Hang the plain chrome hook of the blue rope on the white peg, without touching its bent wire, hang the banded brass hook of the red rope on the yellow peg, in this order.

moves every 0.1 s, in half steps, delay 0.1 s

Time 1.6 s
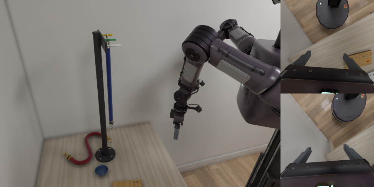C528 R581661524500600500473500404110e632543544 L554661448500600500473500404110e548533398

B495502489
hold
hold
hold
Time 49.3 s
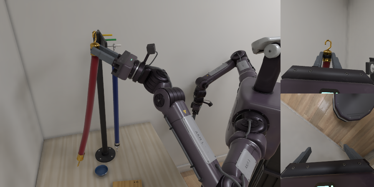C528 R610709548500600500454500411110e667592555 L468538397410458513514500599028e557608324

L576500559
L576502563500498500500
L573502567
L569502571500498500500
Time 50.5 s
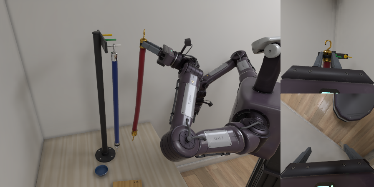C528 R610710548500600500454500411110e667592555 L503544445410458507508500600028e533596359

L480522585500492500500
L468522582500490500500
L458522577500488500500
L451522573500488500500
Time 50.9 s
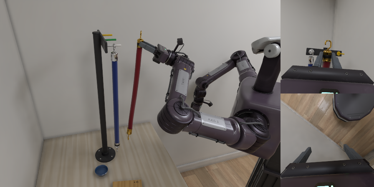C528 R610710548500600500454500411110e667592555 L499550465409458501500500600028e532585378

L443522568500488500500
L439520564500486500500
L440516560500486500500
L444514554500484500500
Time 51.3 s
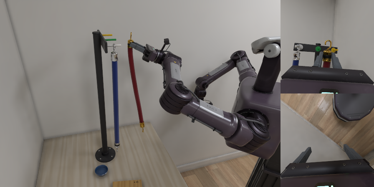C528 R610710548500600500454500411110e667592555 L485555483410458489488500599028e536580402

L453510545500484498500
L463506536500486498500
L474504524500490500500
L485502513500494500500
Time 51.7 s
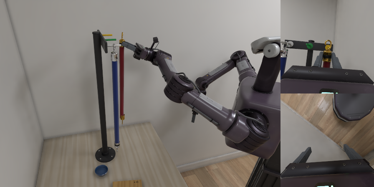C528 R610710548500600500454500411110e667592555 L476557493412458479477500597028e541581416

L492500503500496498500
hold
hold
hold
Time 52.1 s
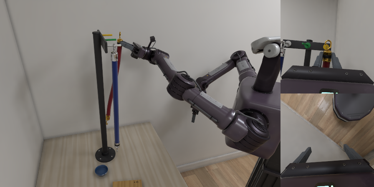C528 R610710548500600500454500411110e667592555 L473557495413458476473500596028e544582421

hold
hold
L501500492
hold
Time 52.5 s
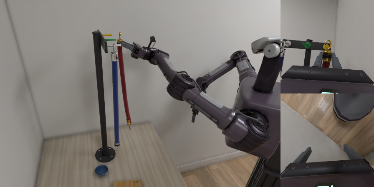C528 R610710548500600500454500411110e667592555 L473557495412458476473500596028e544582421

hold
hold
hold
hold
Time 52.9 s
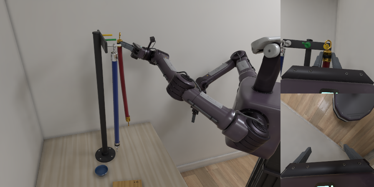C528 R610710548500600500454500411110e667592555 L473558495412458476473500596028e544582421

hold
hold
hold
hold
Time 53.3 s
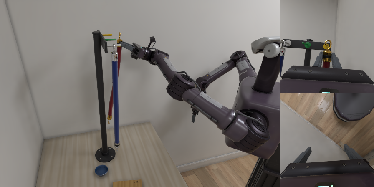C528 R610710548500600500454500411110e667592555 L473558495412458476473500596028e544582421

hold
hold
hold
hold
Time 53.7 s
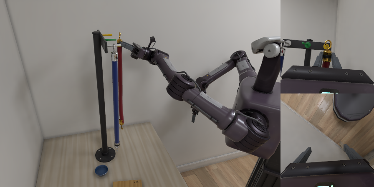C528 R610710548500600500454500411110e667592555 L473558495412458476473500596028e544582421

hold
hold
hold
hold
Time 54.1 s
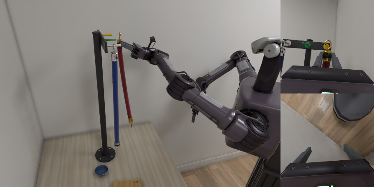C528 R610710548500600500454500411110e667592555 L473558495412458476473500596028e544582421

hold
hold
hold
hold
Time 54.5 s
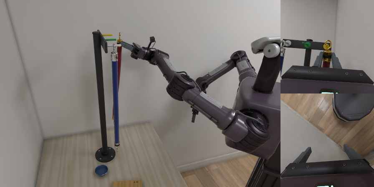C528 R610710548500600500454500411110e667592555 L473558495412458476473500596028e544582421

hold
hold
hold
hold
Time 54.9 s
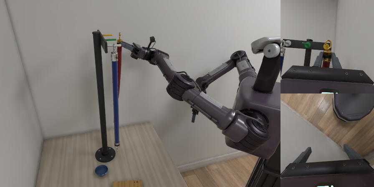C528 R610710548500600500454500411110e667592555 L473558495412458476473500596028e544582421

hold
hold
hold
hold
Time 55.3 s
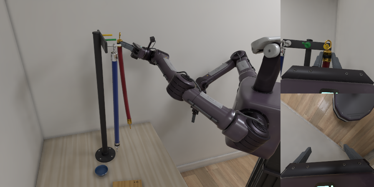C528 R610710548500600500454500411110e667592555 L473558495412458476473500596028e544582421

hold
hold
hold
hold
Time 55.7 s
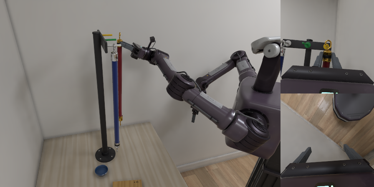C528 R610710548500600500454500411110e667592555 L473558495412458476473500596028e544582421

hold
hold
hold
hold
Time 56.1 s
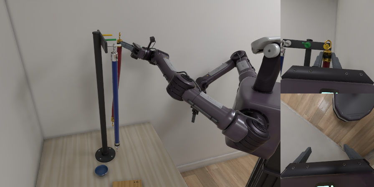C528 R610710548500600500454500411110e667592555 L473558495412458476473500596028e544582421

hold
hold
hold
hold
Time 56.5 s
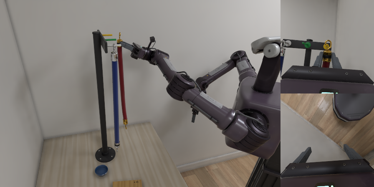C528 R610710548500600500454500411110e667592555 L473558495412458476473500596028e544582421

hold
hold
hold
hold
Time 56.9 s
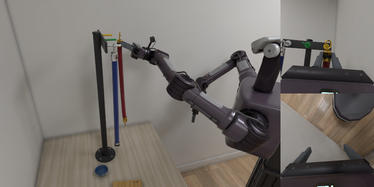C528 R610710548500600500454500411110e667592555 L473558495412458476473500596028e544582421

hold
hold
hold
hold
